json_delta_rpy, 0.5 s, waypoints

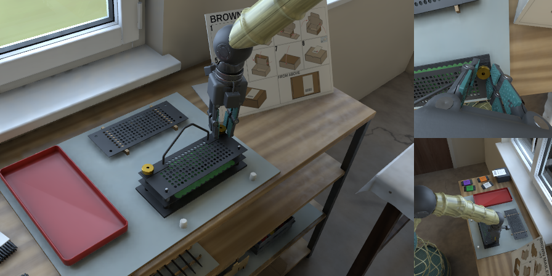R 678 -346 94, -1 0 -100, -64 -77 0, 26. Base. Camera 283 406 798, 37 -65 -66, -82 -57 9

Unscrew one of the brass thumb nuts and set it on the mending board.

{"arm": {"position": {"x": 1.7, "y": -1.3, "z": -0.2}, "rotation": {"roll": 0.4, "pitch": -0.4, "yaw": 59.7}, "grip": 0.13}}
